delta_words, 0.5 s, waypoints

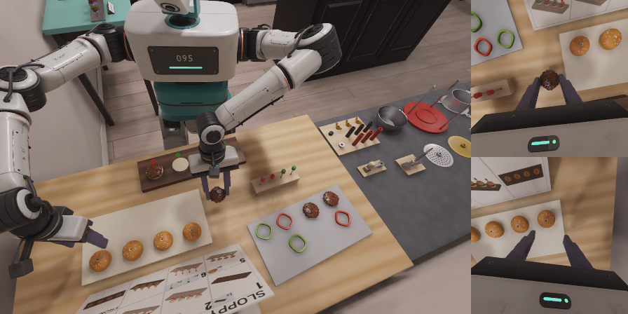R -362 650 136, 0 100 1, -100 0 2, 74. L -23 666 294, 6 98 -20, -96 0 -27, 50. Base. Camera 736, 4 84 54, 100 -5 0

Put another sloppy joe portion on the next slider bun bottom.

R right 15 down 21 near 35 tipnear 1 cw 1 L left 90 up 3 away 80 tipaway 0 close 3 B500500500
